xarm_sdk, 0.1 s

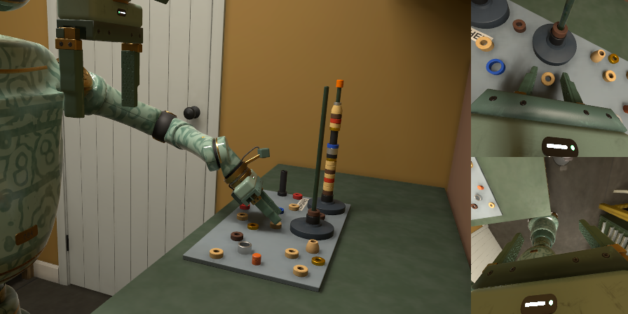R 462 -192 360, 0 0 -100, 0 -100 0, 110. L 601 333 45, 72 12 -68, 17 -99 0, 46. Base. Camera 764 -660 428, -26 94 -24, 96 28 6
right.set_servo_cartesian([461.9, -191.7, 359.7, 180.0, 0.1, 0.0])
right.set_gripper_position(850)
left.set_servo_cartesian([600.6, 333.0, 44.6, 179.9, -46.8, 9.8])
left.set_gripper_position(359)
base.move(0.0, 0.0, 0.0)

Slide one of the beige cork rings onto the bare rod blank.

right.set_servo_cartesian([461.8, -191.6, 359.8, 180.0, 0.0, 0.0])
left.set_servo_cartesian([600.7, 332.6, 30.9, 179.9, -46.9, 9.7])
base.move(-0.1, -0.1, 0.0)
